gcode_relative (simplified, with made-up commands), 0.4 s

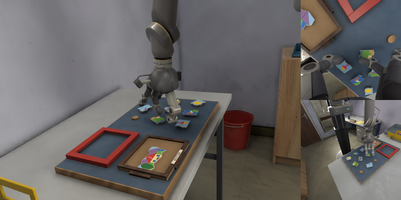R 522 157 828, 6 2 -100, 90 -42 5, 42, tips 0 -34 158, 30 123 159, 0 32 160, -30 124 157. Base. Camera 37 768 1182, 62 -70 -35, -77 -63 -9

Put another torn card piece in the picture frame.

G91 G1 X32.6 Y-68.4 Z-0.3 A-1.0 B0.4 C41.8 S42.3
